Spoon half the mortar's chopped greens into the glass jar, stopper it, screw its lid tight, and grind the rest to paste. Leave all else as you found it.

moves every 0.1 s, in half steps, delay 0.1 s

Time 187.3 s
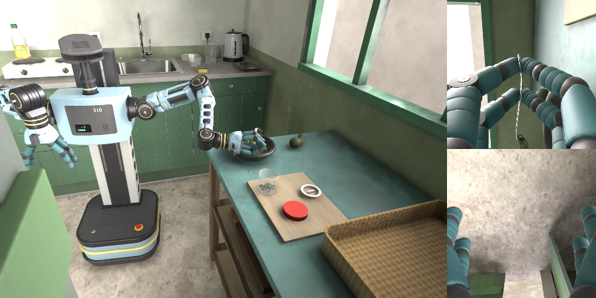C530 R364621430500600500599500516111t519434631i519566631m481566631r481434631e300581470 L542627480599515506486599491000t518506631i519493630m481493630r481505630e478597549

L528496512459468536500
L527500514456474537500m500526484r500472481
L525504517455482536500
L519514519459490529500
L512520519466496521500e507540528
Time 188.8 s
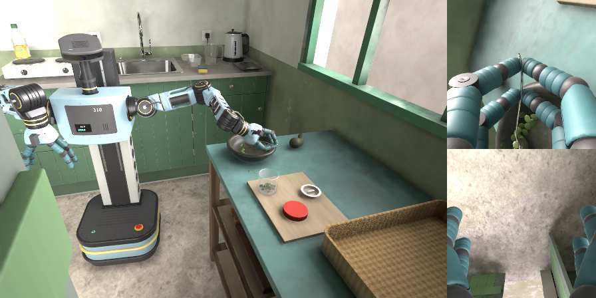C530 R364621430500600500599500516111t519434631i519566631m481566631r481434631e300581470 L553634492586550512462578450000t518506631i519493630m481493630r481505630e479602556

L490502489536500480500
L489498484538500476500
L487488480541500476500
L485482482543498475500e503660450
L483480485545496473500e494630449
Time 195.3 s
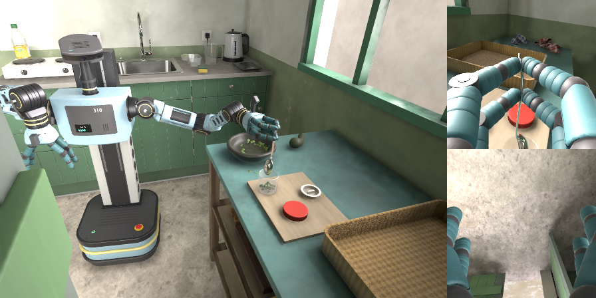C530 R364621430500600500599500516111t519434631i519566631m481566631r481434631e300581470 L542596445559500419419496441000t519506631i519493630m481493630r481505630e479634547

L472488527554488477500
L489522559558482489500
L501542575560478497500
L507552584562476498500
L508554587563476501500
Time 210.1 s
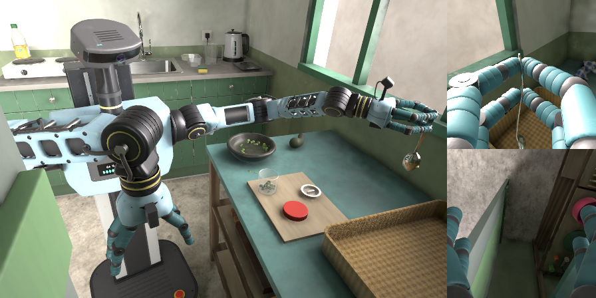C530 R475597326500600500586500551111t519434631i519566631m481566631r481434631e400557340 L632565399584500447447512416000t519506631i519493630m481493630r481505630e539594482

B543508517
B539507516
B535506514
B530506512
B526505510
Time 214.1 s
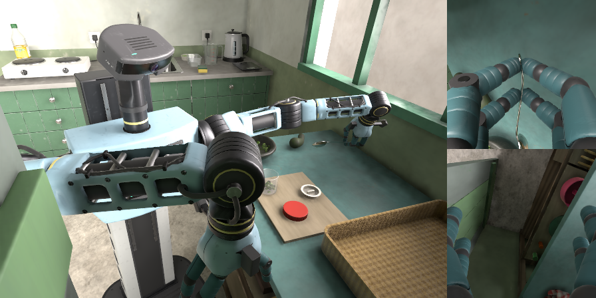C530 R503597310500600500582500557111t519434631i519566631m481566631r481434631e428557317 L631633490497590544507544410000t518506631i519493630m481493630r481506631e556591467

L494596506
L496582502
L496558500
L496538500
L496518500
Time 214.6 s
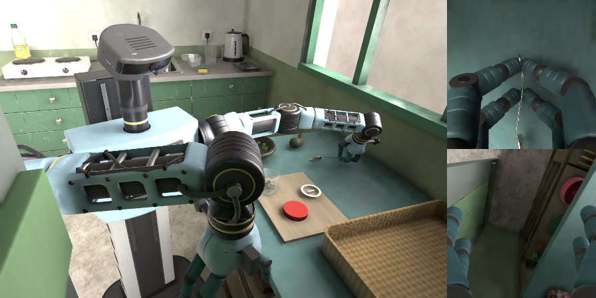C530 R503597310500600500582500557111t519434631i519566631m481566631r481434631e428557317 L631649491497590544508544411000t518506631i519493630m481493630r481506631e556595468

hold
hold
hold
hold
hold
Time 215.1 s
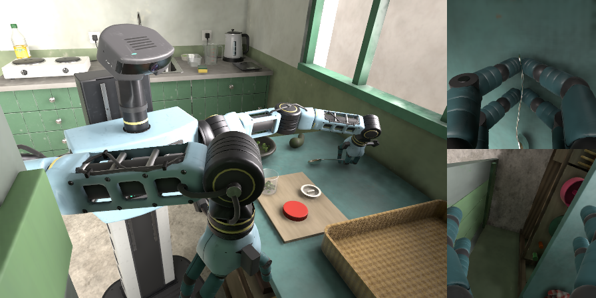C530 R503597310500600500582500557111t519434631i519566631m481566631r481434631e428557317 L631650491498590544508544410000t518506631i519493630m481493630r481506631e556595468

hold
L493496500
hold
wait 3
L494496501t500492496i500514493m500514493r500486493
L495496504t500501500i500501500m500499500r500499500
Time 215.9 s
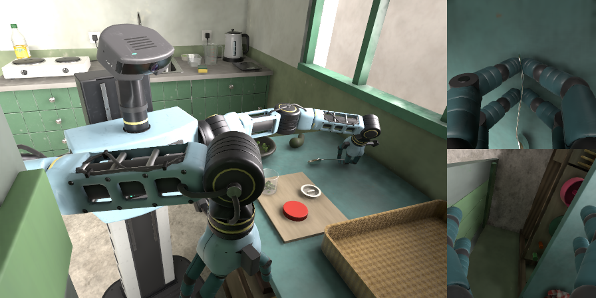C530 R503597310500600500582500557111t519434631i519566631m481566631r481434631e428557317 L631650491498590544508544410000t518506631i519493630m481493630r481506631e556595469

L494496506t500502500i500498500m500498500r500502500
L494494506t500503500i500496500m500496500r500504500
L494494506502498501500t500507500i500493500m500494500r500507500
L495494504t500502500i500497500m500498500r500503499
L496486500t500508500i500492500m500493500r500509499
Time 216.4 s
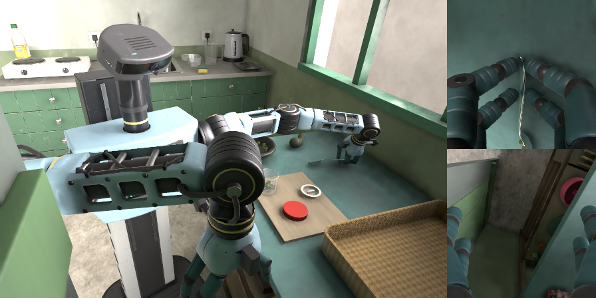C530 R503597310500600500582500557111t519434631i519566631m481566631r481434631e428557317 L631650492497590544508544411009t518512631i519488630m481487631r481512631e556595468

L496478495500500500500r500507500
L496468488
L495458485
L496434483
L497410482
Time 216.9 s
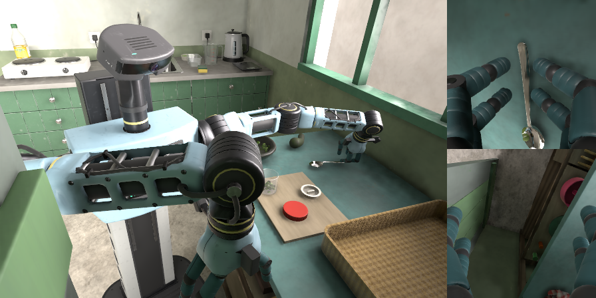C530 R503597310500600500582500557111t519434631i519566631m481566631r481434631e428557317 L631644490497590544508544411022t518519631i519481630m481481631r481519631e556593468

L494392482
L494384482
L493382484
L495388485e512448458
L496422488
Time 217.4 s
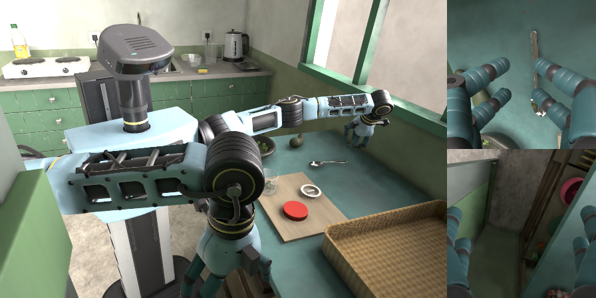C530 R503597310500600500582500557111t519434631i519566631m481566631r481434631e428557317 L632621486497590544508544410022t518519631i519481630m481481631r481519631e558584463

L495460492
hold
hold
hold
hold
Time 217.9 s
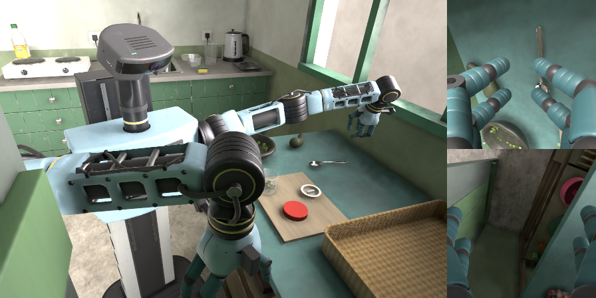C530 R503597310500600500582500557111t519434631i519566631m481566631r481434631e428557317 L632614485497590544508544411022t518519631i519481631m481481631r481519631e558582461

hold
hold
hold
R497496501 L494496501
R497488501e503490502 L496486500e501488498
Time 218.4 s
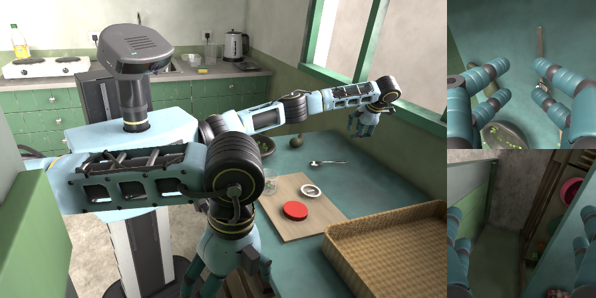C530 R503597310500600500582500557111t519434631i519566631m481566631r481434631e428557317 L632614485497590544508544411022t518519631i519481630m481481631r481519631e558582461

R497472501e503476502 L496472500e501472498
R497458501e503460502 L496456500e501456498
R496444500e505450503 L494442501e500446496
R497436501e507446504 L494434501e502440492
R497434501e507444504 L494434501e502440492
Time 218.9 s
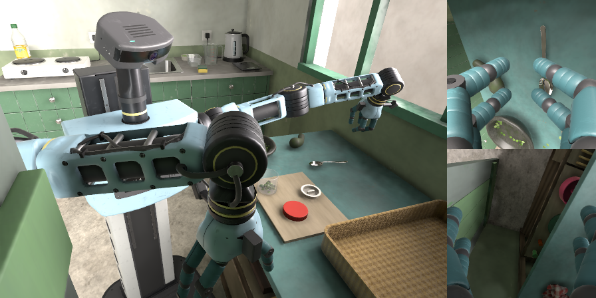C530 R503588310500600500582500557111t519434631i519566631m481566631r481434631e428549318 L632605485497590544508544411022t518519631i519481630m481481631r481519631e558573460

R497440501e505446503 L496438500e501442494
R497444501e503448502 L496444500e502444497
R496446502e503448502 L496446500e501446498
R496448502e503448502 L494446501e501448498
R494448501e503450502 L494448501e501448498
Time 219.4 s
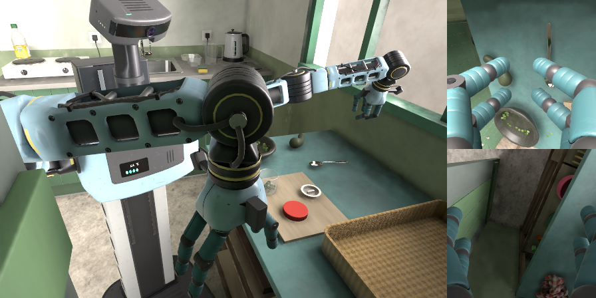C530 R503574310500600500582500557111t519434631i519566631m481566631r481434631e428537318 L632591485497590544508544411022t518519631i519481631m481481631r481519631e559561460

R496450500e504452500 L494450501e501450498
R496448500e504452500 L496446500e502448497
R497448501e504450500 L496444500e501448498
R497446501e504448500 L494444501e501446498
R497452501e503448499 L494452501e501450503
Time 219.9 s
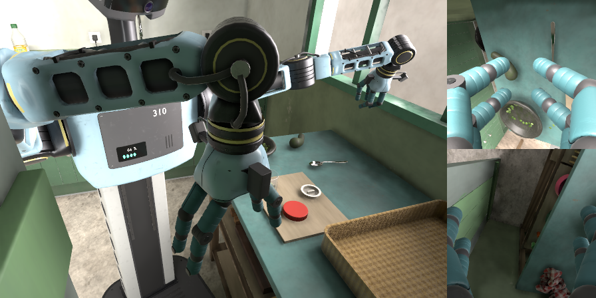C530 R503565310500600500582500557111t519434631i519566631m481566631r481434631e428526318 L632581485497590544508544411022t518519631i519481631m481481631r481519631e559550460

R497464501e501456498 L494464501e500460504
R497480501
L496490500
R496496500
hold
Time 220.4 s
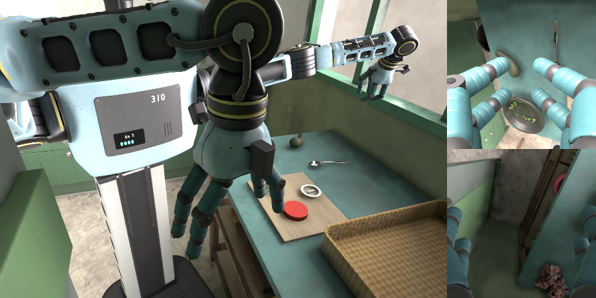C530 R503560310500600500582500557111t519434631i519566631m481566631r481434631e428520317 L632577485497590544508544411022t518519631i519481631m481481631r481519631e559545460

hold
L493496500
R496498502
B500500502
B498499510
B495498522
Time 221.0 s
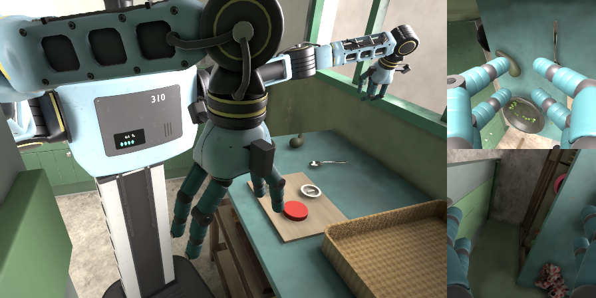C530 R504560310500600500581500558111t519434631i519566631m481566631r481434631e429520317 L631577487496590544509545411022t518519631i519481630m481481631r481519631e558545462

B493497533
B491496544
B489495554
B487494562
B486493568
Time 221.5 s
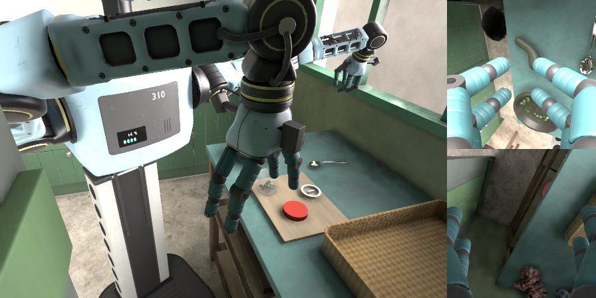C530 R517560327500600500569500572111t519434631i519566631m481566631r481434631e441520320 L609577524488590543525544414022t518519631i519481630m481481631r481519631e542545486

B485493572
B484493575
B484492576
B484492575
B485493571
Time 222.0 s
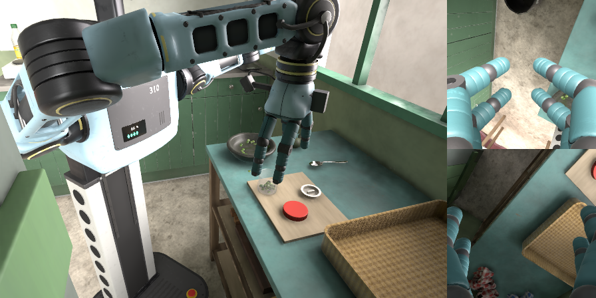C530 R530560358500600500546500589111t519434631i519566631m481566631r481434631e460520329 L563577572477590538548544424022t518519631i519481630m481481631r481519631e509545517

B487494566
B488494559
B489495551
B491496541
B494497530
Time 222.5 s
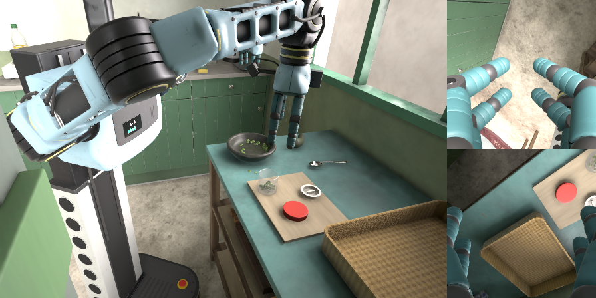C530 R534560380500600500528500596111t519434631i519566631m481566631r481434631e471520339 L523577597470590532562544436022t518519631i519481630m481481631r481519631e480545533

B497499518
hold
hold
hold
hold
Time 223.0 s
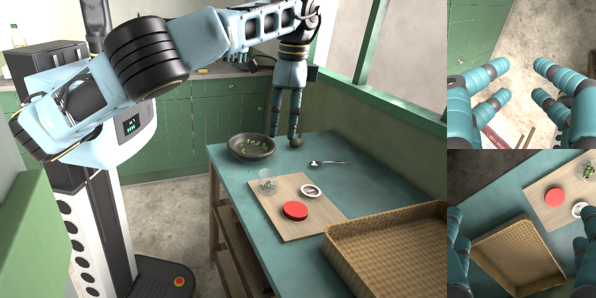C530 R535560385500600500523500597111t519434631i519566631m481566631r481434631e473520341 L514577602468590531565544438022t518519631i519481630m481481631r481519631e476545535

hold
hold
hold
hold
Lt500503501i500497501m500497501r500503501
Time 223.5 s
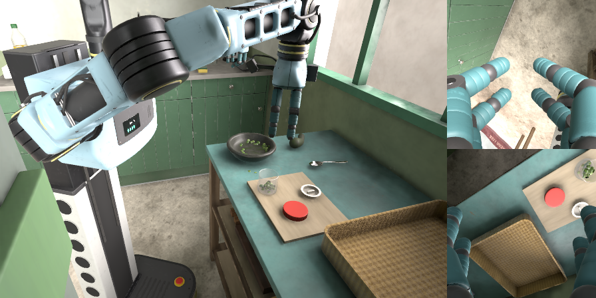C530 R534560385500600500523500597111t519434631i519566631m481566631r481434631e473520341 L514577602468590531565544438022t518519631i519481631m481481631r481519631e476545535

Lt500515504i500485504m500485504r500515504
Lt500531503i500468504m500468504r500532503
Lt500539499i500460500m500460500r500540499
Lt500531496i500467496m500467496r500533496
Li500480496m500480496r500520496
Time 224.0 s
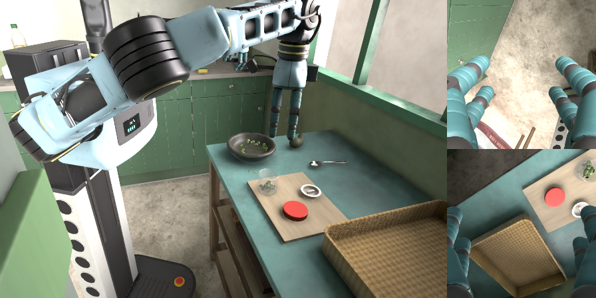C530 R534560385500600500523500597111t519434631i519566631m481566631r481434631e473520341 L514577602468590531565544438101t518559633i519443634m481443634r481557633e476545535

hold
hold
L495502492500502500500t501500500i500501500m500500499r500500499
L498516468494518501500t500488500i500512500m500512500r500488500
L504534439490534501500t500488500
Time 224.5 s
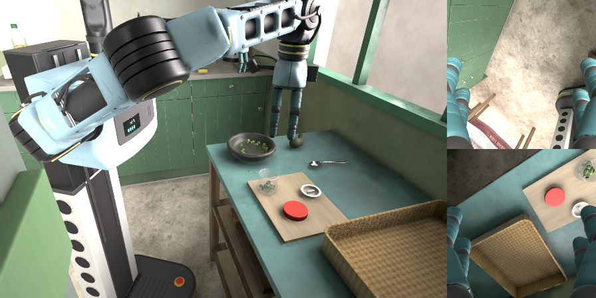C530 R534560385500600500523500597111t519434631i519566631m481566631r481434631e473520341 L514577601468590531564544438112t519565631i519435631m481435631r481565631e473546536

L509538428489542498500t500489500i500510500m500511500r500488500
Re502502504 L506536433489538498500t500489499i500510499m500510499r500489499e451558519
L503530441489534498500t500489496i500510499m500511499r500489497e457532513
L503532438488536500500t500490493i500511495m500511493r500490493e455520512
L504538425486544501500i500505499m500505498r500494494e457528509
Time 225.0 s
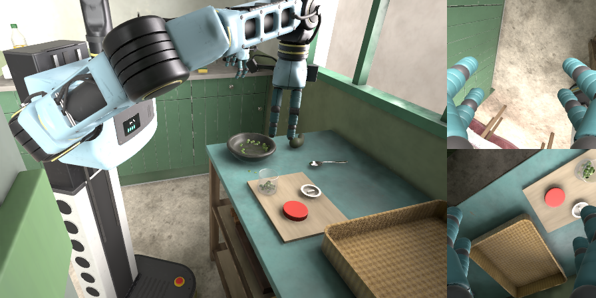C530 R534560385500600500523500597111t519434631i519566631m481566631r481434631e473520341 L517585588477592533545540420075t518544629i519453631m481454631r481545630e461559541

L506544417483548501500t500499500i500504499m500503499r500498500
L508550411483552501500t500496500i500508499m500507500r500494500
L512552409483554501500t500500499i500502495m500502496r500499498
L510552407481556500500r500500498
L510552407481554500500i500498497
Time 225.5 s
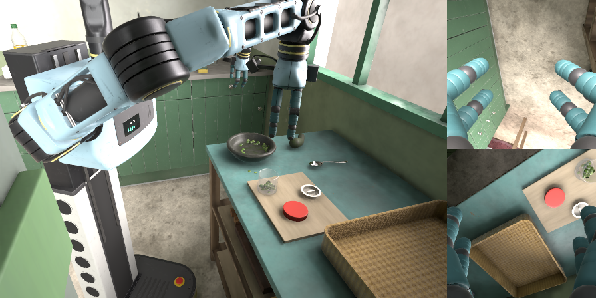C530 R534560385500600500523500597111t519434631i519566631m481566631r481434631e473520341 L519595571488595530512531406062t518539625i519461627m481461626r481539625e453567542

L510552407481554500500
L512552409481554500500m500499500
L513550407481556500500
L513548407481556500500
L511544406481556500500e491506499
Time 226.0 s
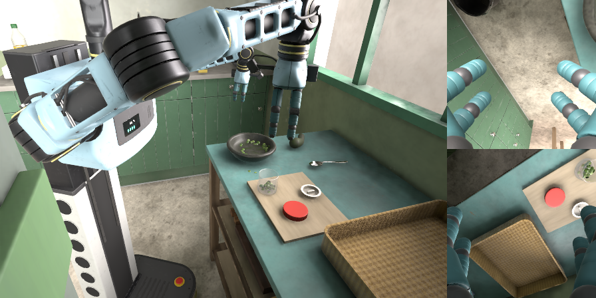C530 R534560385500600500523500597111t519434631i519566631m481566631r481434631e473520341 L522606551498598521473520406065t518541624i519460625m481459625r481540625e449571541

L511542406484554499500t500488489i500514486m500514486r500487486e497496501
L512538404484550499500t500486486e504496500
L513534402484544499500t499489488i500511488m500511488r500489488e513504498
L514532401486538501500t500492493i500508493m500508493r500492493e523506498
L514528401488532500500t500492497i500508496m500508496r500492496e529494499
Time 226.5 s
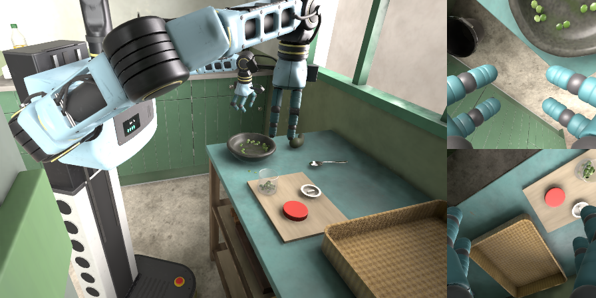C530 R534560385500600500523500597111t519434631i519566631m481566631r481434631e473520341 L526616529504599510438510422035t518525610i519474611m481474611r481526611e450572541

L513524398491530499500t500499499i500502499m500502499r500498499
L512520397491528499500t500494498i500507496m500507496r500493496
L512518397491528499500t500498499i500503498m500503498r500497498
L515516396490526501500t500494497i500508495m500508495r500492495
L515514396488528500500t500499500i500502500m500502500r500498500
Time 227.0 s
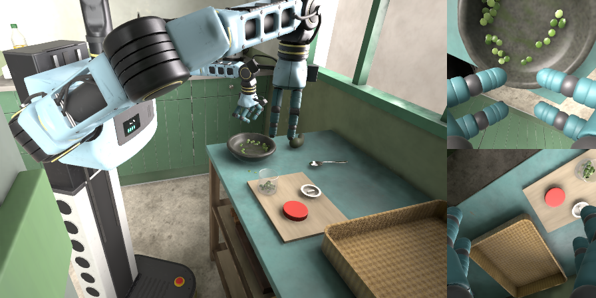C530 R534560385500600500523500597111t519434631i519566631m481566631r481434631e473520341 L529620509505600504425506434021t518519608i519481607m481481607r481519607e459566541

L515514396488528500500t500496499i500505498m500505498r500494498
L515514396489528498500t500502502i500497503m500497503r500503503
L515514396491526499500
L515514396491526499500
L513516398490526501500
